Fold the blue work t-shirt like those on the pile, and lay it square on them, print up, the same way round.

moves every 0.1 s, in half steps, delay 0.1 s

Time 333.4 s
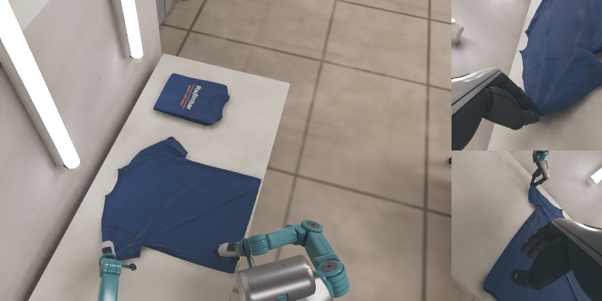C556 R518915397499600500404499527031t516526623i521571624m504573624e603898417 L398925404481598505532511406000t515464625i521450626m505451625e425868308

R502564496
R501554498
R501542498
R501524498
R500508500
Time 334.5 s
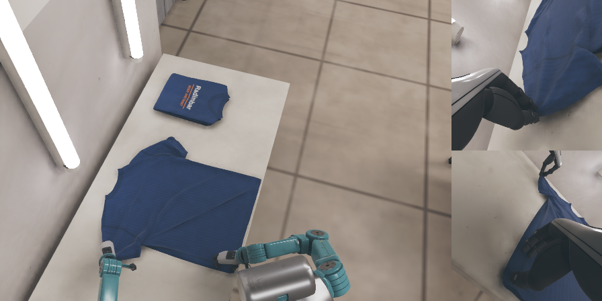C556 R517930396499600500404498527038t515521624i521573625m504574625e607903412 L398925404481598505532511406000t515464625i521450626m505451625e425868308

R500500500
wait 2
R500506500
R500510500
R500512500
R500512500
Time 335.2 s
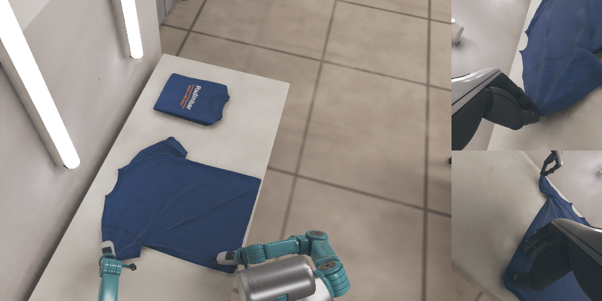C556 R517932396499600500404499527038t515521624i521573625m504574625e608904412 L398925404481598505532511406000t515464625i521450626m505451625e425868308

R500512500
R500510500500498500500
hold
R502508501
Rt500501501
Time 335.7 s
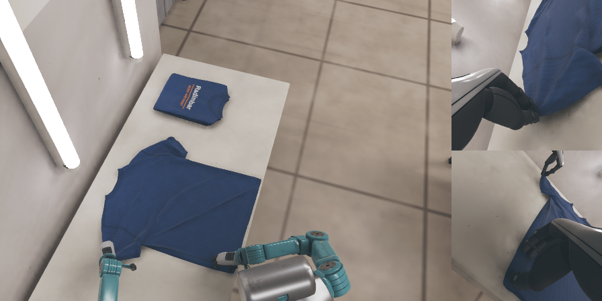C556 R517932396498600500403498526038t515520624i521573625m504573625e608904412 L398925404481598505532511406000t515464625i521450626m505451625e425868308

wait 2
R499508502t500505500i500495500m500495500
R496506503t500506500
R495506502i500495500m500495500
R495506502t500506500i500494500m500495500
R495506502t500505500i500495500m500495500
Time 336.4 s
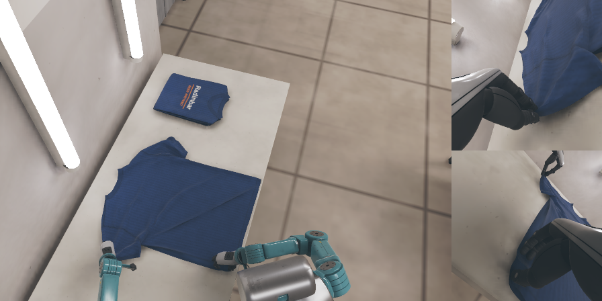C556 R516932397499600500403499526028t515525625i521567626m504568625e607904412 L398924404481598505532511406000t515464625i521450626m505451625e425868308

R495506502t500506500i500494500m500495500
R495506502t500506500i500494500m500494500
R495506502t500506500i500494500m500494500
Rt500506500i500494500m500494500
R495506502t500506500i500494500m500494500
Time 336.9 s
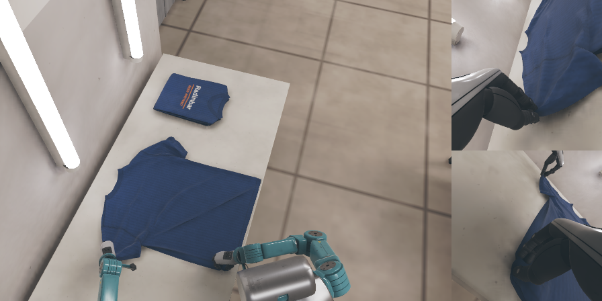C556 R514932397498600501403498526012t515532625i521559626m504559626e606904412 L398924404481598505532511406000t515464625i521450626m505451625e425868308

R495506502t501507499i500493499m500494499
R495506502t501507499i500493499m500494499
R496506500t501507499i500494499m500494499
R496506500i500495500m500495500
R497506501t500501500i500494499m500495500
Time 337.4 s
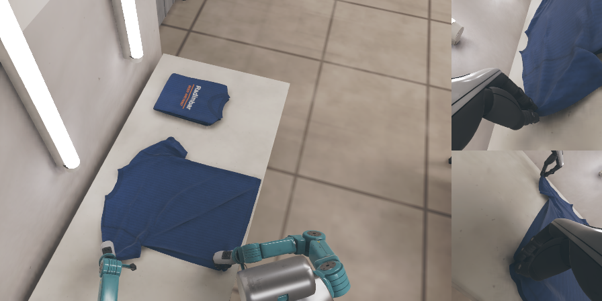C556 R513932397498600501403498526001t515536625i521552626m504552625e605904412 L398924404481598505532511406000t515464625i521450626m505451625e425868308

Rm500495500
Rt502518494i499490496m500495497
Rt504533486i497482491m501491494
R502508501t506543478i496475486m501487492
Ri496475486
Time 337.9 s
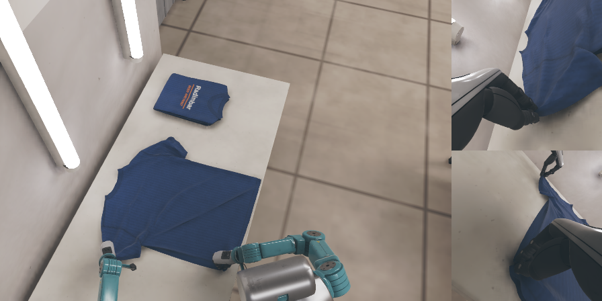C556 R513932398498600501403498526000t515538625i522549625m505549625e604904412 L398924404481598505532511406000t515464625i521450626m505451625e425868308

hold
hold
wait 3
R502504501 L501492503504500497500
R502502501498502499500 L500482504507500495500
R502498501496502500500 L501474507511500492500
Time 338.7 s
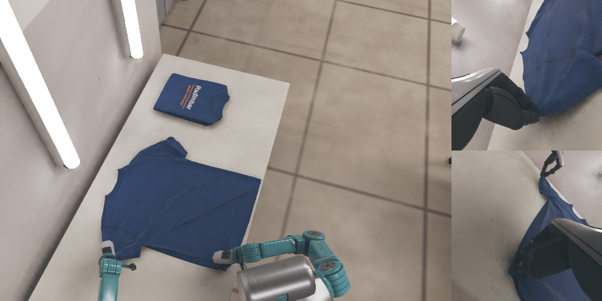C556 R513932398498600500403498526000t515538625i522549625m506549625e604904412 L398923404482598507532513406000t515464625i521450626m505451625e425868307

R502494501494500499500t505540478 L504470511512500488500
R501490503494500499500 L505468513512500488500
R500488504494500499500 L502468514514498489500
R500490504494500499500 L504470515511498492500
R500488504495500502500 L506470516507498495500
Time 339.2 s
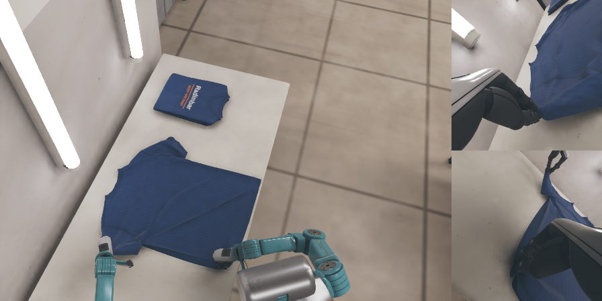C556 R513929398499600494404500526000t515538625i522549625m506549625e604902413 L399914408492598518535520408000t515463625i521450626m505451625e424866306

R501488503495500502500 L508470520505498498500
R503490504493500501500 L509472522
R502490505492500503500 L509472522502498501500
R501490507492500503500 L508474524504496502500
R500492504492500503500 L510476525
